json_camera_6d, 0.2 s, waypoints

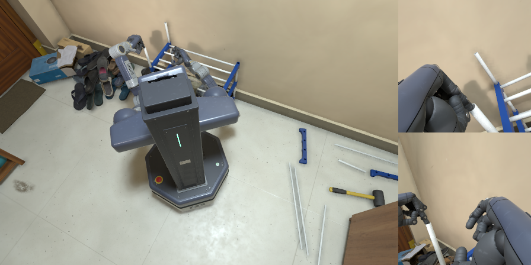R -172 -459 1411, -89 -2 46, 2 -100 0, 18, tips 17 24 106, 17 70 108, 6 44 74, -10 40 66, -21 39 59. L -349 -535 1445, 25 5 97, -22 98 0, 0, tips 21 -44 81, 17 -48 124, 6 -44 74, -10 -40 66, -23 -38 60. Base. Camera 1586, -5 -48 -88
{"right": {"position": [-0.172, -0.459, 1.411], "rotation": [-0.455, -0.010, -0.890, 0.024, -1.000, -0.002], "gripper": 0.018, "thumb": [0.017, 0.024, 0.106], "index": [0.017, 0.070, 0.108], "middle": [0.006, 0.044, 0.074], "ring": [-0.010, 0.040, 0.066], "little": [-0.021, 0.039, 0.059]}, "left": {"position": [-0.349, -0.535, 1.445], "rotation": [0.943, 0.210, -0.259, -0.216, 0.976, 0.003], "gripper": 0.000, "thumb": [0.021, -0.044, 0.081], "index": [0.017, -0.048, 0.124], "middle": [0.006, -0.044, 0.074], "ring": [-0.010, -0.040, 0.066], "little": [-0.023, -0.038, 0.060]}, "base": [0.000, 0.000, 0.000]}

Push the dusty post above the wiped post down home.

{"right": {"position": [-0.147, -0.459, 1.390], "rotation": [-0.540, 0.120, -0.833, -0.034, -0.992, -0.121], "gripper": 0.018, "thumb": [0.017, 0.025, 0.106], "index": [0.017, 0.070, 0.108], "middle": [0.006, 0.043, 0.074], "ring": [-0.010, 0.040, 0.066], "little": [-0.021, 0.039, 0.059]}, "left": {"position": [-0.348, -0.529, 1.457], "rotation": [0.942, 0.209, -0.262, -0.221, 0.975, -0.019], "gripper": 0.000, "thumb": [0.021, -0.044, 0.081], "index": [0.018, -0.042, 0.122], "middle": [0.006, -0.044, 0.074], "ring": [-0.010, -0.040, 0.066], "little": [-0.023, -0.039, 0.061]}, "base": [0.000, 0.000, 0.000]}
